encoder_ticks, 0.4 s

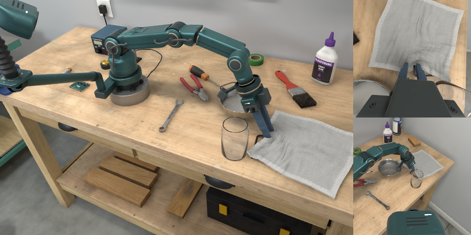R joints 6 70 36 -1 49 1, 504 -93 19, 42 -5 -91, -11 -99 0, 21. Camera 557 -785 640, -34 70 -63, 93 36 -10
2113,2846,2456,2040,2609,2060,21

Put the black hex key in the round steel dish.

2125,2860,2418,2071,2633,1987,8
